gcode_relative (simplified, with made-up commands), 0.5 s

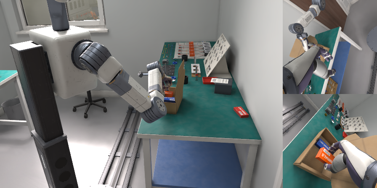R 584 -95 113, 11 -21 -97, 86 51 -1, 36, tips 16 20 124, 24 71 126, 7 71 125, -10 42 56, -22 42 51. L 410 175 167, 25 0 -97, 1 100 0, 36, tips 15 -21 125, 24 -72 126, 6 -73 126, -10 -40 67, -22 -39 60. Base. Camera -370 -1022 764, 57 69 -44, 75 -66 -6

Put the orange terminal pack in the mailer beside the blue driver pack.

T1 G91 G1 X11.5 Y3.8 Z-65.6 A-0.2 B-0.3 C-0.5 S21.5
T1 M100 (ring) -0.2 1.2 -0.1
T2 G91 G1 X0.0 Y0.0 Z0.0 A0.0 B0.0 C0.0 S36.4
